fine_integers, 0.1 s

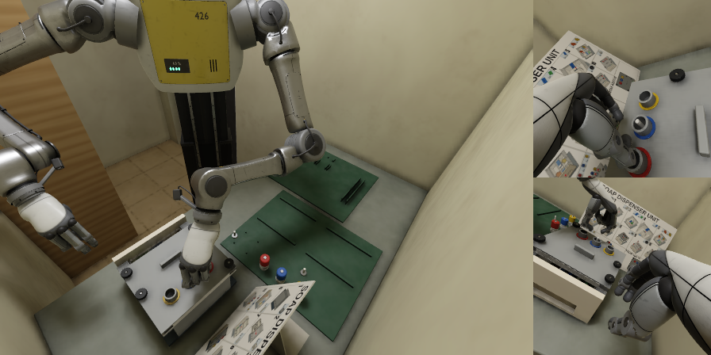R 494 -301 185, 5 22 -98, 78 60 17, 33, tips 15 26 134, 25 76 135, 6 75 135, -11 43 71. L 611 -30 153, 6 -4 -100, -95 31 -7, 13, tips 16 -29 122, 18 -71 123, 7 -47 79, -11 -43 70. Base. Camera 923 49 752, -72 18 -67, 19 98 6
49372,-30102,18515,-13394,-27679,-3372,3345,1451,2594,13415,2540,7576,13525,624,7542,13538,-1092,4332,7130,61139,-3029,15301,-18253,25265,-1005,1316,1624,-2950,12195,1781,-7061,12337,694,-4711,7884,-1093,-4326,7038,0,0,0

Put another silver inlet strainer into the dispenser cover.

49346,-30031,18540,-13400,-27688,-3346,3350,1412,2605,13412,2539,7569,13523,625,7545,13542,-1069,4394,7133,60699,3014,15409,-19379,24498,-606,990,1602,-3223,12201,1792,-7000,12332,702,-4731,7939,-1096,-4325,7034,7,0,1
